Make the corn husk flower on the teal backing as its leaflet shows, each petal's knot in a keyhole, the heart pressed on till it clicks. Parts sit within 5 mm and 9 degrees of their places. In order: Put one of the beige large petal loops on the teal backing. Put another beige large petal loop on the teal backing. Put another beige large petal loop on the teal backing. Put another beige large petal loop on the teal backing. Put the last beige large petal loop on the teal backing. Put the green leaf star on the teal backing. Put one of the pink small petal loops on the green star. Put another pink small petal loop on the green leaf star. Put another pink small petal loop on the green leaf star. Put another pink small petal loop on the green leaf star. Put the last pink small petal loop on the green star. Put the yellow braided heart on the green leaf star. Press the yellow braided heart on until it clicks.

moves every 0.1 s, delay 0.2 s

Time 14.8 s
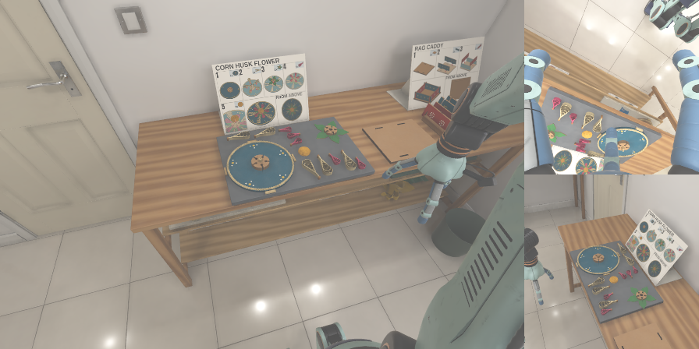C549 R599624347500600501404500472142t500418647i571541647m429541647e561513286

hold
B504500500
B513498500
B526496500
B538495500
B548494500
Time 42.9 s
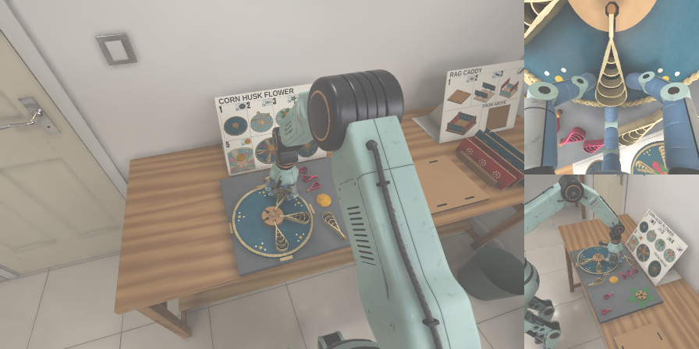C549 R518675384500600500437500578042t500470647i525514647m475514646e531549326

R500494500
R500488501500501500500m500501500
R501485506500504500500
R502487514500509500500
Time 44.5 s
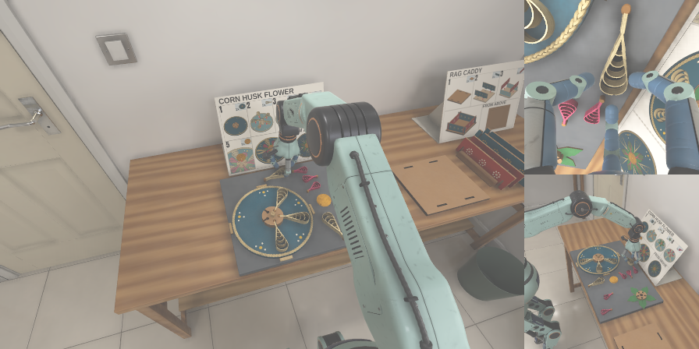C549 R521671411500600500490500600047t500469647i527516647m473516646e534568335

R498509502
R499512501
R500510500
R500506500t500505500i495497499m504498500
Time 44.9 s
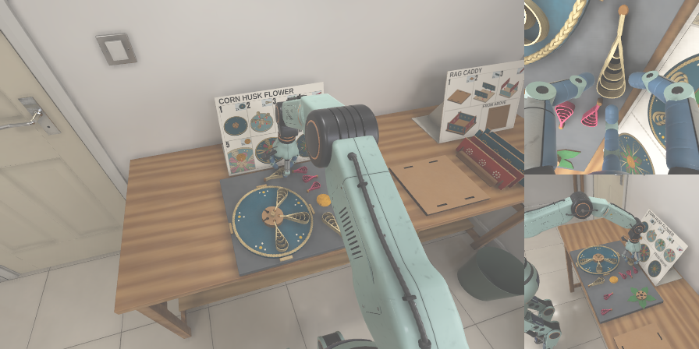C549 R520673411500600500490500600047t500469647i527516647m473516646e534570336

hold
Rt500505500i495497500m504498500
Rt500505500i496497500m504497500
Rt500505500i496497500m504497500
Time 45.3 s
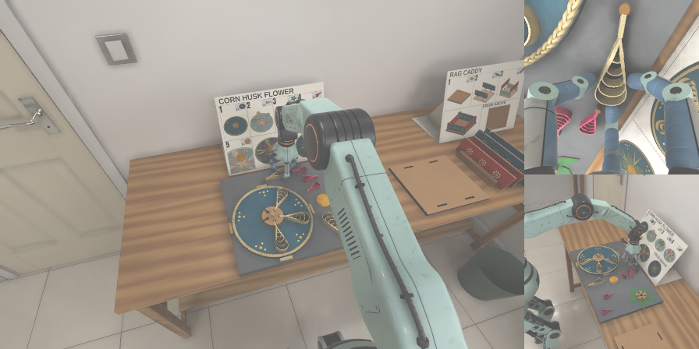C549 R520676411500600500490500600040t500472647i524514647m475515646e534572336

Rt500500499i501500500
Rt500503499i497498499m502499499
Rt500506497i492495496m506496497
R500499500t500508498i490494496m507496497
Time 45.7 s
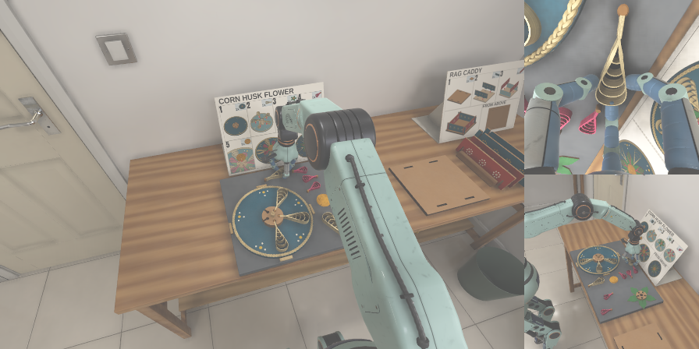C549 R520676411500600500490500600035t500474647i523513647m478513647e534572336

R500494500
R500488499500499500500t500507498i492495497
R497481497500495500500
R493478493500488500500
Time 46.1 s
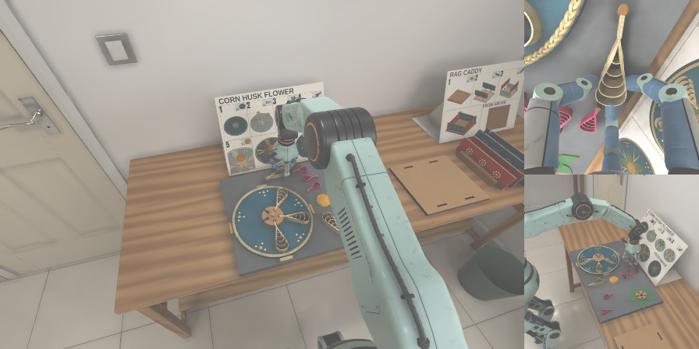C549 R520675411500600500490500600033t500476647i521513646m479512646e534571336

R485484484499474500500
R478493475499460500500
R473498470500452500500
R472500468500450500500t500508497i491493496m508495496
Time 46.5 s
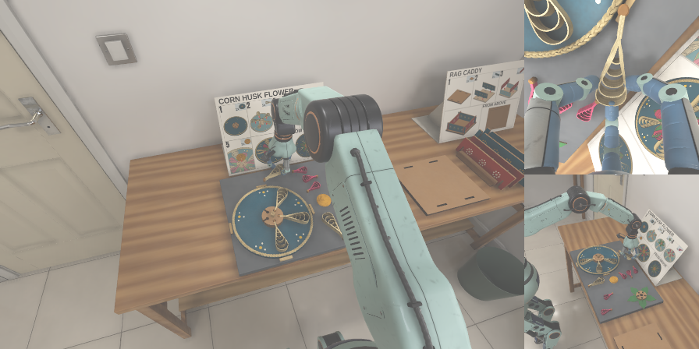C549 R515667406500600500461500592033t500476647i521513646m479513646e532563333

R471500468499449500500t500509497i490492496m509494496
R471500468499448500500t500509496i489492495m510494495
R471500468499448500500m509494496
R472500468499448500500
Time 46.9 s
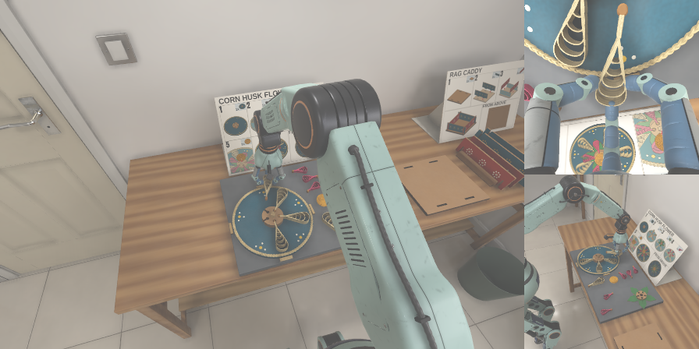C549 R503667392500600501408500540033t500476647i521512646m479512646e526553327

R474500471499453500500
R478500476499461500500
R486503485499475500500
R494506493500489501500
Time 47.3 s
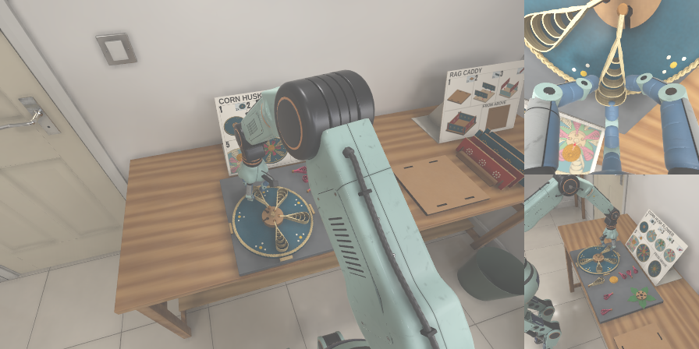C549 R491667379500600500406500467032t500476646i521512646m479512646e520547321

R498505498500496501500t500508497i491493496m507496497
Rt500507498i493494497m506497498
R500500500
hold
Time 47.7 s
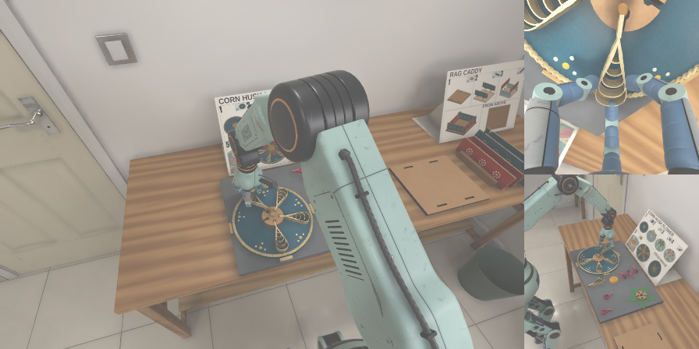C549 R489669376500600500413500451032t500476646i521512646m479512646e517547319

Rm506496498
R499501500500502500500
R499503499500503500500
R499504499
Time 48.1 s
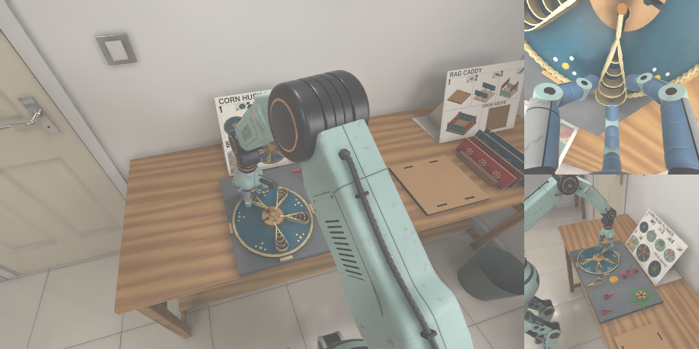C549 R489669376500600500412500452033t500476647i521512646m479513646e518547319

R500503500
R500504500
R500506500
R500507500
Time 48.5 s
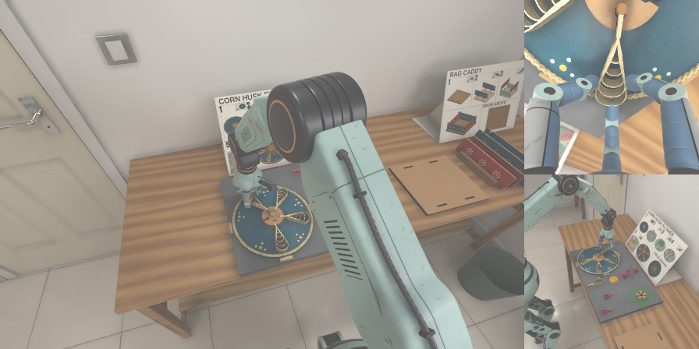C549 R488670376500600500411500454033t500476647i521512646m479512646e517548320

R500507500
R500506500
R500505500t500508497i492494496m506495497
hold
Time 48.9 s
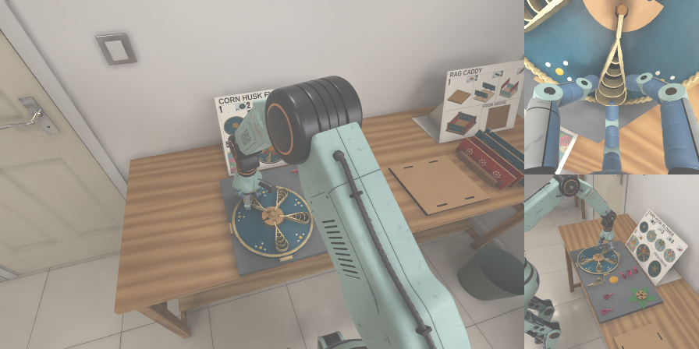C549 R488673375500600500411500454033t500476647i521512646m479513646e517549321

R500501500
Ri492494497
hold
Rt500506498i494495498m505497498
Rt500502499i498498499m502499499
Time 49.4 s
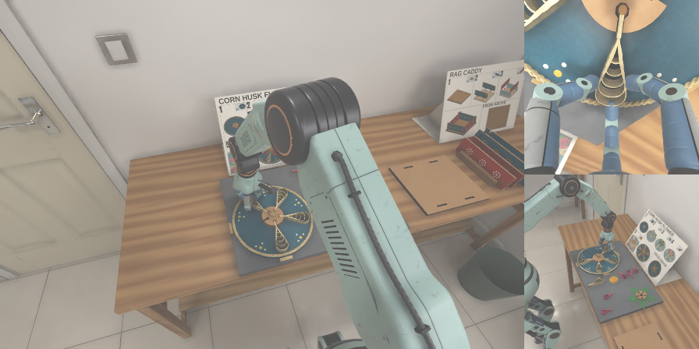C549 R488675376500600500411500454033t500476647i521512646m479512646e516550321

Rt500499500i501500500m499500500
Rt500497500i503502500m497501500
Rt500495500i504502500m496502500
Rt500494500i505503500m495503500
Rt500496500i503502500
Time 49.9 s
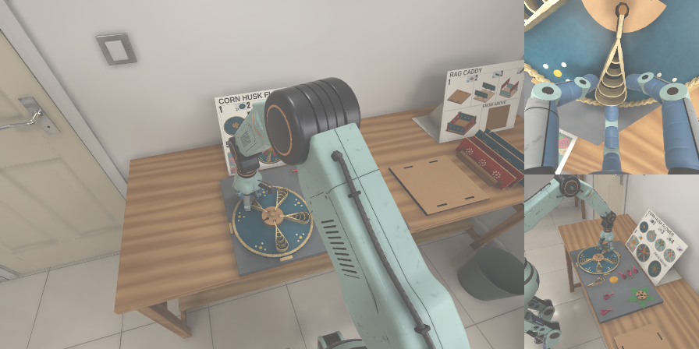C549 R488675376500600500411500454037t500473647i523514647m477513646e516550321

Rt500499500
R500499500
R500495500
R502488499
R510477498500502500500t500499500
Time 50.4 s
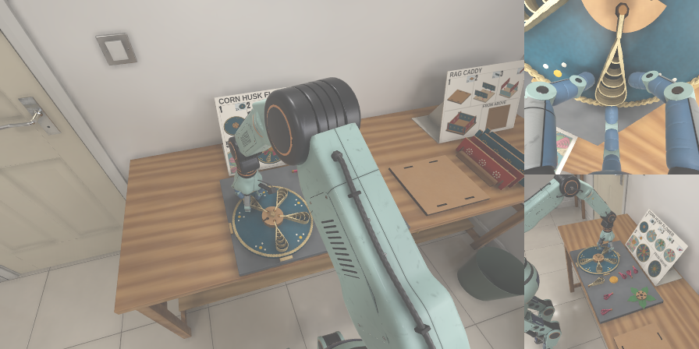C549 R488674376500600500411500454046t500469647i527516647m473516646e516550321

R521469495500505500500
R537474491500508500500
R550485488499511499500
R557494486499513499500
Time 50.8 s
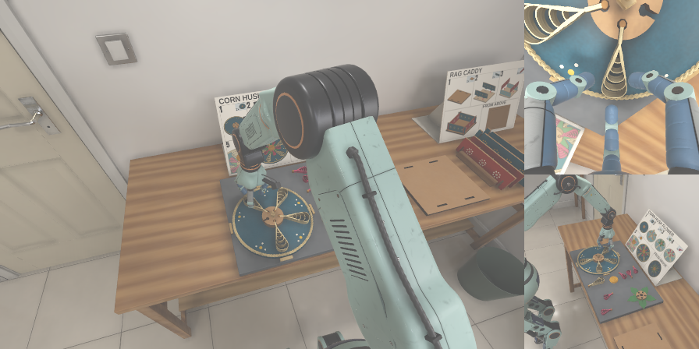C549 R493665374500600501410500457047t500468647i527516647m473516646e520543317

R557498486500513500500
R559499485500513500500
R558500486499513499500
R559503486499513499500
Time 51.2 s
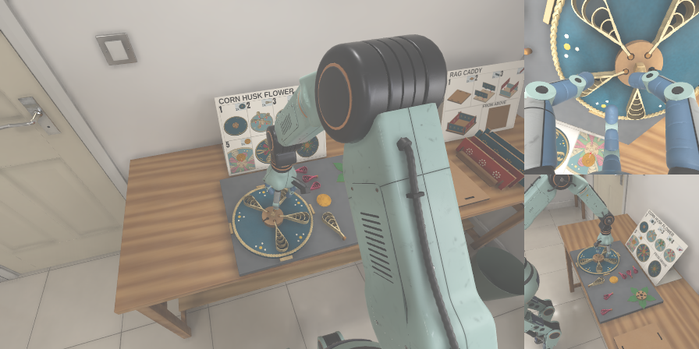C549 R517661369499600501403500474047t500468647i527516647m473516646e532533313

R558507486500513499500
R552516487500512499500
R543523489500510500500
R528520493500506499500
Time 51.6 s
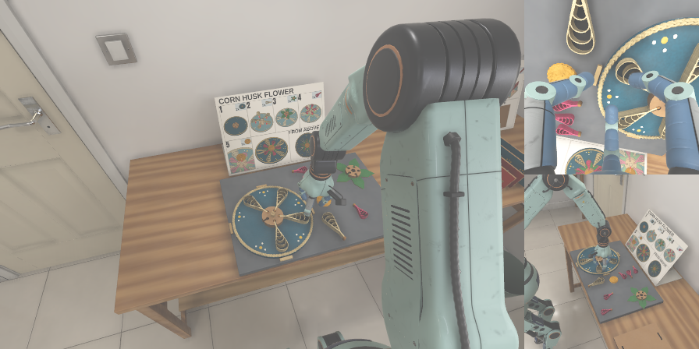C549 R542663362500600500400500494047t500468647i527516647m473516646e544529312

R512512497500502499500
R503505499
hold
R500500500
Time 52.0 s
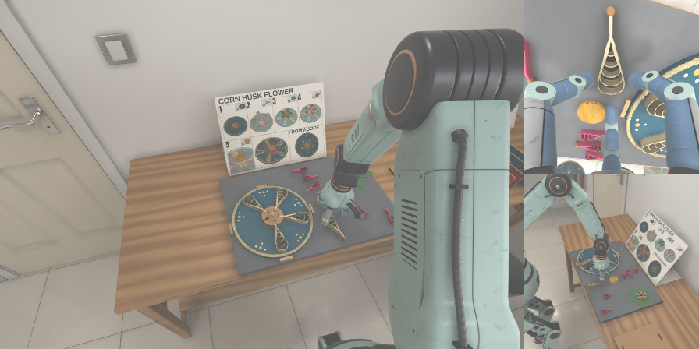C549 R555671359500600500400500504047t500468647i527516647m473516646e550533316

hold
R500501500
R499502501
R499505502
R499510502
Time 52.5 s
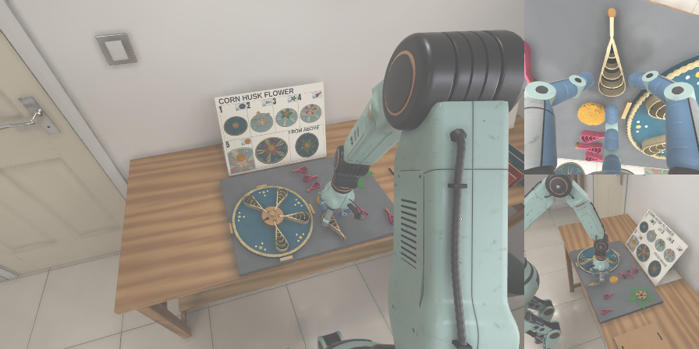C549 R556671359500600500400500504047t500468647i527516647m473516646e550533316

R499513501
R500511500
R500507500t500506500i495497500m504498501
hold
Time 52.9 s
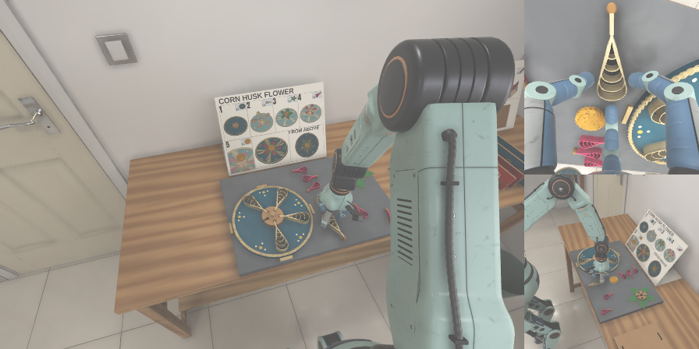C549 R555675360500600500400500504047t500468647i527516647m473516646e550536318

Rt500506500m504498500
Rt500506500i495497500m505497500
Rt500506500i495497500m505497500
Rt500500499i500499500m505497500
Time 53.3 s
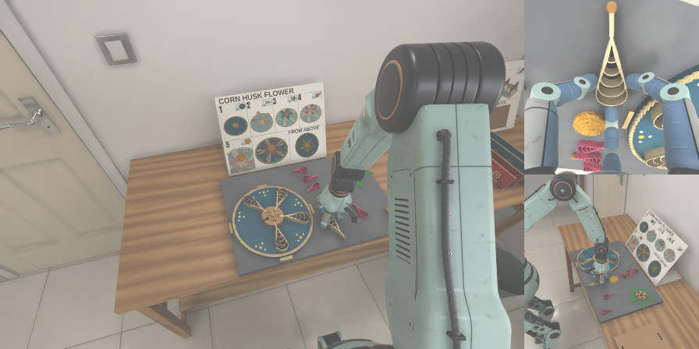C549 R555677360500600500400500504038t500474647i523513647m476514647e550537320

Rt500504498i496497498m503498498
Rt500507497i492494496m507496496
Rt500510497i488493495m509495496
Rt500508497i490494496m507496497
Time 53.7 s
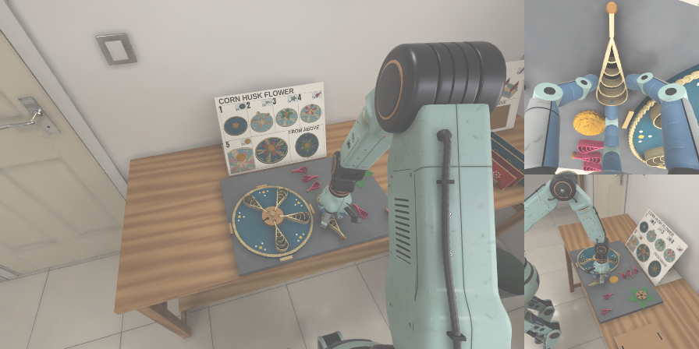C549 R555677360500600500400500504035t500475647i522513647m479512647e550537320

hold
R500496500i491494496
R500490500
R496477499500497500500
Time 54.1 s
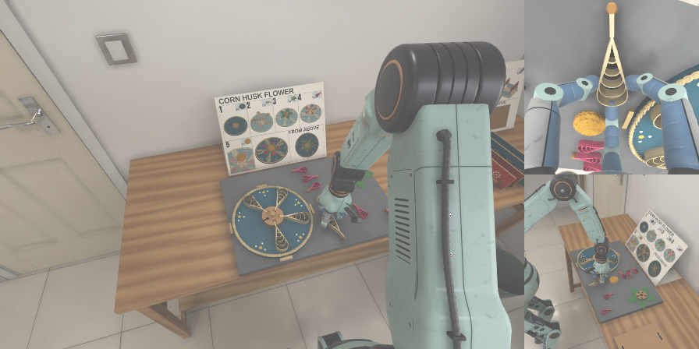C549 R555677360500600500400500504033t500476647i521513647m479512646e550537320

R490468498500493500500
R475468495499483500500
R460476492499472500500t500508497i490493495m508495496
R450486490500465500500t500509497i489492495m510494496
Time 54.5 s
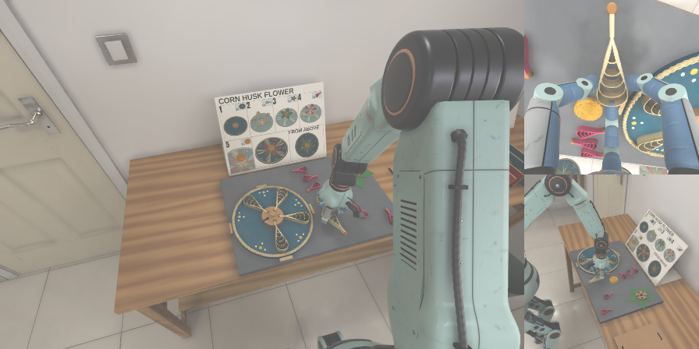C549 R553668359500600501400500499033t500476647i521513647m479512646e549531314

R445495488500462500500i488492494m511494495
R444499489499461500500t500510497
R445500489499461501500i488492495
R444501489499460501500t500510496m510494496
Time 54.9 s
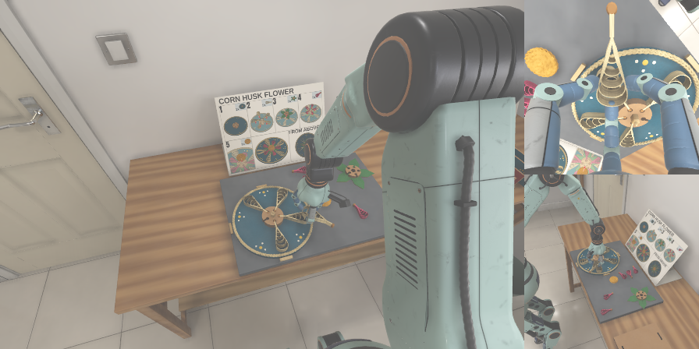C549 R533661355501600500413501451032t500476647i521513647m479512646e539526307

R443501488500460501500
R445502488500462501500
R447505489499463501500
R456513491499470501500
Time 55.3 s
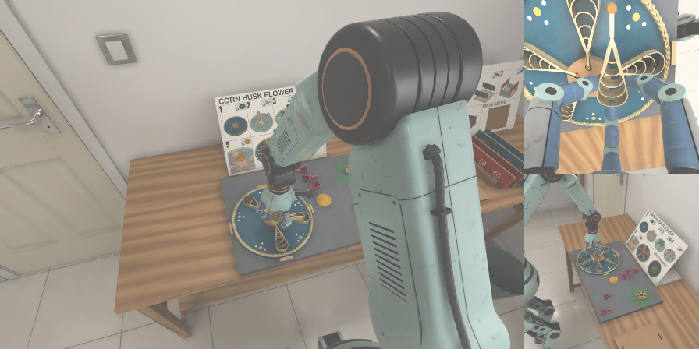C549 R508661350501600500456501410032t500477647i521513647m479512646e528527305

R469520494500478501500
R483518497500488501500
R494511499500496501500
R499505499t500508497i490492495m509495496
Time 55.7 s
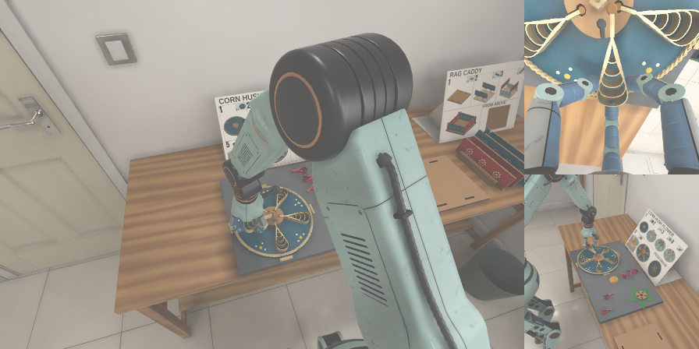C549 R489666346501600500501500400032t500477647i521513647m479512646e517532306

Rt500507497i492493496m507496497
hold
hold
R500501501
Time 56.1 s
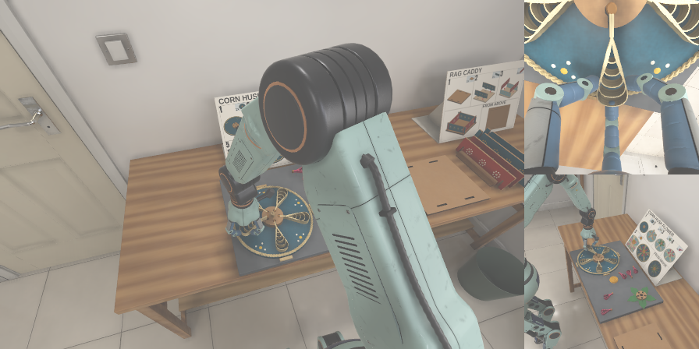C549 R487669345500600500505500400032t500476647i521513647m479512646e515534307

R500503502
R500503501
R500503501
R500504500
